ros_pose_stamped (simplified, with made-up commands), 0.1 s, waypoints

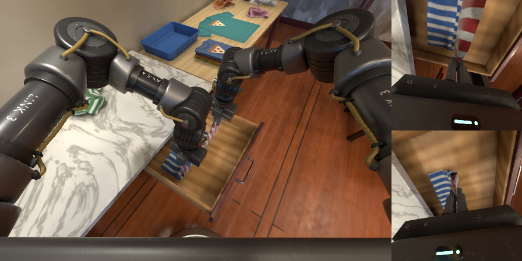R 591 -89 874, 4 7 -100, -54 -83 -8, 5. L 407 31 874, 5 7 -100, -54 -84 -9, 5. Base. Head 0 54. Camera 123 0 1464, 58 0 -81, 0 -100 0
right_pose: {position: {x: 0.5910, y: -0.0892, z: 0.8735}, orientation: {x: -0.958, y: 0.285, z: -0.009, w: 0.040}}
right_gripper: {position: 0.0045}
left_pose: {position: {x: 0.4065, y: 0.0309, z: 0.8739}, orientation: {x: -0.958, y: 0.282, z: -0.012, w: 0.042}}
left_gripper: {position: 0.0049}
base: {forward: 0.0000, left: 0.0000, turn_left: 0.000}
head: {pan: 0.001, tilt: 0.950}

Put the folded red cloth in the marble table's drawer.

right_pose: {position: {x: 0.5911, y: -0.0882, z: 0.8453}, orientation: {x: -0.946, y: 0.322, z: -0.012, w: 0.039}}
right_gripper: {position: 0.0039}
left_pose: {position: {x: 0.4077, y: 0.0318, z: 0.8457}, orientation: {x: -0.958, y: 0.283, z: -0.014, w: 0.041}}
left_gripper: {position: 0.0048}
base: {forward: -0.0004, left: 0.0000, turn_left: 0.000}
head: {pan: 0.004, tilt: 0.950}
